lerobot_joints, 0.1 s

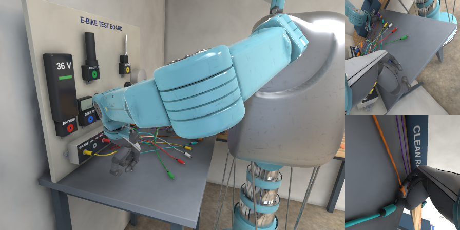R joints 74 11 -119 81 85 -104 144, 308 -177 1, -59 -12 -80, 21 -98 0, 12, tips 18 28 106, 17 67 108, 7 44 74. L joints 53 73 -67 107 87 -61 -68, 398 355 89, 15 30 -94, 4 95 31, 11, tips 18 -28 107, 17 -66 108, 6 -43 74. Torso joints 336. Base. Camera 89 756 429, 35 -89 -30, -92 -38 4
{"right_j1.pos": 73.9, "right_j2.pos": 10.9, "right_j3.pos": -118.8, "right_j4.pos": 81.0, "right_j5.pos": 84.7, "right_j6.pos": -104.3, "right_j7.pos": 144.5, "right_grip.pos": 12, "right_thumb_x.pos": 17.8, "right_thumb_y.pos": 28.2, "right_thumb_z.pos": 106.4, "right_index_x.pos": 17.2, "right_index_y.pos": 66.6, "right_index_z.pos": 107.9, "right_middle_x.pos": 6.6, "right_middle_y.pos": 43.6, "right_middle_z.pos": 74.4, "left_j1.pos": 52.8, "left_j2.pos": 72.5, "left_j3.pos": -67.2, "left_j4.pos": 106.7, "left_j5.pos": 87.3, "left_j6.pos": -60.6, "left_j7.pos": -67.9, "left_grip.pos": 12, "left_thumb_x.pos": 17.6, "left_thumb_y.pos": -28.2, "left_thumb_z.pos": 106.7, "left_index_x.pos": 17.4, "left_index_y.pos": -65.9, "left_index_z.pos": 107.7, "left_middle_x.pos": 6.1, "left_middle_y.pos": -43.3, "left_middle_z.pos": 74.1, "t1.pos": 336.2, "forward.pos": 0.0, "left.pos": 0.0, "turn_left.pos": 0.0}

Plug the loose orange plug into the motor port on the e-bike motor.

{"right_j1.pos": 73.6, "right_j2.pos": 10.6, "right_j3.pos": -118.9, "right_j4.pos": 80.5, "right_j5.pos": 84.4, "right_j6.pos": -104.2, "right_j7.pos": 144.4, "right_grip.pos": 13, "right_thumb_x.pos": 17.9, "right_thumb_y.pos": 28.1, "right_thumb_z.pos": 106.5, "right_index_x.pos": 17.0, "right_index_y.pos": 66.4, "right_index_z.pos": 107.9, "right_middle_x.pos": 6.6, "right_middle_y.pos": 43.6, "right_middle_z.pos": 74.5, "left_j1.pos": 52.8, "left_j2.pos": 72.5, "left_j3.pos": -67.2, "left_j4.pos": 106.6, "left_j5.pos": 87.3, "left_j6.pos": -60.6, "left_j7.pos": -67.9, "left_grip.pos": 12, "left_thumb_x.pos": 17.6, "left_thumb_y.pos": -28.3, "left_thumb_z.pos": 106.7, "left_index_x.pos": 17.7, "left_index_y.pos": -66.4, "left_index_z.pos": 106.9, "left_middle_x.pos": 5.7, "left_middle_y.pos": -43.3, "left_middle_z.pos": 73.4, "t1.pos": 336.2, "forward.pos": 0.0, "left.pos": 0.0, "turn_left.pos": 0.0}
